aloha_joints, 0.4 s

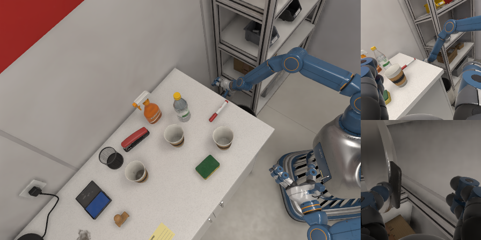R joints 42 67 10 68 44 -20 -63, 605 -549 646, 56 -42 -71, 56 -43 70, 80, tips 0 -52 116, 15 50 118, -15 51 118. L joints -2 14 -20 109 69 88 -55, 432 117 1128, 11 -99 -7, -94 -8 -32, 115, tips 0 72 116, 15 -71 117, -15 -71 117. Torso joints 71. Camera 685 332 2076, 12 -44 -89, -98 8 -17
[-0.042, 0.239, -0.349, 1.899, 1.197, 1.532, -0.957, 1.00, 0.000, 0.072, 0.116, 0.015, -0.071, 0.117, -0.015, -0.071, 0.117, 0.729, 1.173, 0.170, 1.189, 0.775, -0.350, -1.101, 0.70, 0.000, -0.052, 0.116, 0.015, 0.050, 0.118, -0.015, 0.051, 0.118, 0.071]

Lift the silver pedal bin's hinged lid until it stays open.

[-0.043, 0.239, -0.349, 1.898, 1.197, 1.532, -0.956, 1.00, 0.000, 0.072, 0.116, 0.015, -0.071, 0.117, -0.015, -0.071, 0.117, 0.664, 1.229, 0.051, 1.026, 0.975, -0.242, -1.218, 0.69, 0.000, -0.051, 0.116, 0.015, 0.051, 0.118, -0.015, 0.051, 0.118, 0.071]
